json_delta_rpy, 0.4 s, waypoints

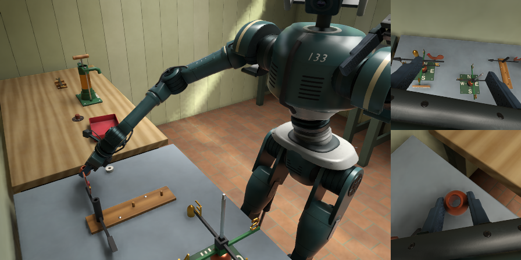R 619 -495 50, 50 -45 -74, -66 -75 0, 38. L 363 316 603, 76 -16 -63, -23 -97 -4, 110. Base. Camera 830 498 761, -51 -70 -50, -81 59 0

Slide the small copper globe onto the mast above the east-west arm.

{"right": {"position": {"x": -7.7, "y": 30.1, "z": 54.7}, "rotation": {"roll": 0.0, "pitch": 0.0, "yaw": 6.8}, "grip": 0.26}, "left": {"position": {"x": -0.1, "y": 0.1, "z": 0.0}}, "base": {"forward": -0.1, "left": -0.3, "turn_left": 0.0}}
